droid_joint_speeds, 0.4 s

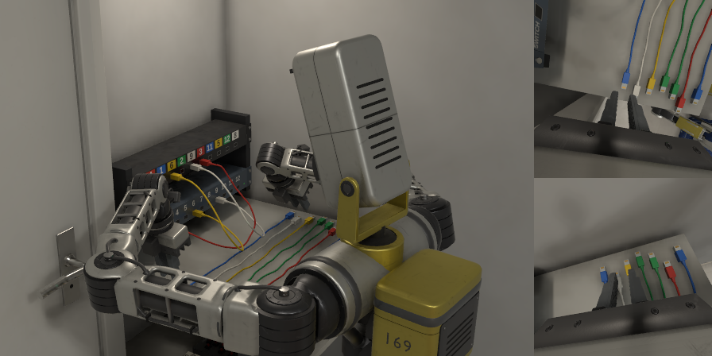R joints 76 51 -69 80 41 -111 103, 520 -462 62, 4 -64 -77, -100 -6 0, 20. L joints 90 18 -81 77 93 -86 -24, 510 11 68, 3 -24 -97, -99 -12 0, 18. Torso joints 324. Base. Camera -525 983 832, 58 -73 -37, -78 -63 0

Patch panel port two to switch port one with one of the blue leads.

[0.09, -0.35, -0.05, -0.60, -0.10, 0.20, -0.16, 0.82, 0.00, 0.00, 0.00, 0.00, 0.00, 0.00, 0.00, 0.83, 0.000, 0.000, 0.000, 0.000]
